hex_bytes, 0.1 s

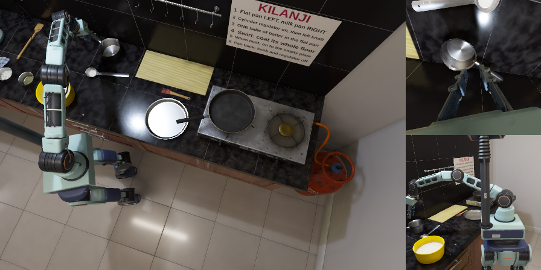R -661 1241 977, 6 93 35, -99 11 -12, 34. Base. Camera 2244, 0 96 29, 100 0 0

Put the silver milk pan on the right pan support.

8278238C4800800800C17800800800
